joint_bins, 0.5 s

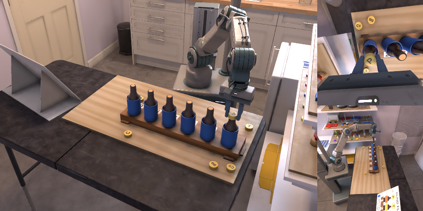R joints -36 38 -35 65 21 83 21, 630 175 183, 1 0 -100, -29 -96 0, 32. Torso joints 487. Base. Camera 1541 107 851, -79 -18 -58, -21 98 -1

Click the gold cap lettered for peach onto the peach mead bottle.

129 126 128 123 127 134 129 0 128 128 128 128
